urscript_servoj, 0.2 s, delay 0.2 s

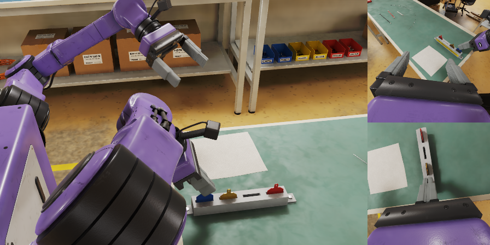R joints 135 -2 68 105 76 79 82, 427 92 67, 52 -2 -85, -3 -100 0, 0. L joints 137 110 71 121 100 79 -59, 440 356 187, 60 -64 -48, -76 -65 -8, 94. Torso joints 627. Camera 309 -398 605, 12 79 -60, 99 -16 -2
servoj([2.3584, -0.0304, 1.1954, 1.8391, 1.3280, 1.3728, 1.4296]) # right
rq_move(254) # right
servoj([2.3885, 1.9258, 1.2414, 2.1100, 1.7446, 1.3776, -1.0334]) # left
rq_move(0) # left
set_torso([0.627])

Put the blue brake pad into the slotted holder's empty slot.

servoj([2.3464, -0.0373, 1.1873, 1.8422, 1.3158, 1.3634, 1.4474]) # right
rq_move(255) # right
